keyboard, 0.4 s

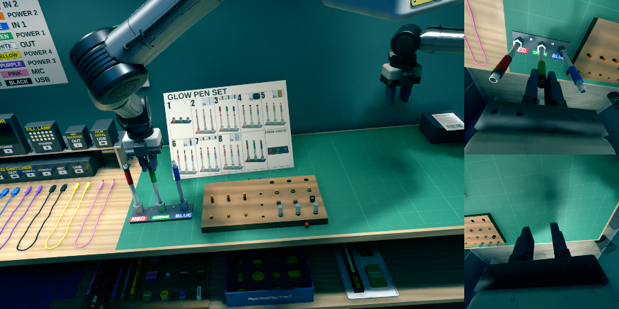R 448 521 1004, 0 100 0, 100 0 9, 32. L -291 583 842, 0 100 0, 100 0 1, 15. Base. Camera 770, -5 56 83, 100 9 0

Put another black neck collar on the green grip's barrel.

L> d1 f2 z17
